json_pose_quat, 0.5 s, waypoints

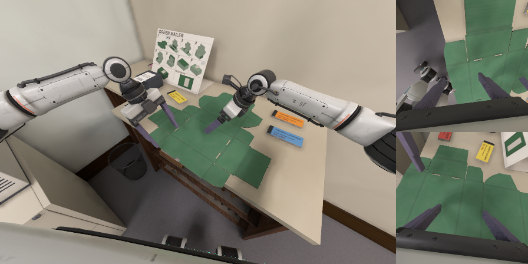R 592 -3 36, 23 44 -87, 89 -46 0, 128. L 469 189 56, -1 -35 -94, 86 -48 17, 100. Base. Camera 148 12 447, 66 10 -74, 15 -99 0
{"right": {"position": [0.592, -0.003, 0.036], "rotation": [0.131, -0.825, -0.504, -0.218], "gripper": 0.128}, "left": {"position": [0.469, 0.189, 0.056], "rotation": [0.152, 0.855, 0.486, -0.094], "gripper": 0.100}, "base": [0.000, 0.000, 0.000]}

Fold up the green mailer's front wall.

{"right": {"position": [0.594, 0.000, 0.013], "rotation": [0.129, -0.833, -0.489, -0.224]}, "left": {"position": [0.469, 0.189, 0.049], "rotation": [0.153, 0.855, 0.486, -0.094]}}
